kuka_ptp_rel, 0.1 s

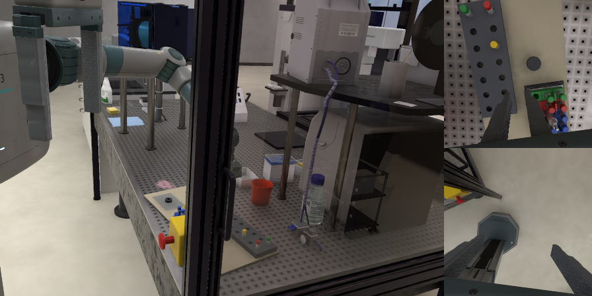R joints 126 50 -81 131 -48 101 -93, 359 -219 1446, 0 0 -100, 0 -100 0, 128. L joints 82 67 -118 102 78 -57 -8, 499 474 949, 0 0 -100, -74 -67 0, 25. Torso joints 927. Base. Camera 623 -692 1597, -11 93 -34, 99 14 7

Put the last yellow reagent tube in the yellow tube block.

R: PTP_REL {A1 0.06, A2 -0.02, A3 0.02, A4 -0.08, A5 0.06, A6 0.06, A7 -0.02}
L: PTP_REL {A1 -0.10, A2 -2.77, A3 0.30, A4 -2.85, A5 1.45, A6 -0.07, A7 -0.43}
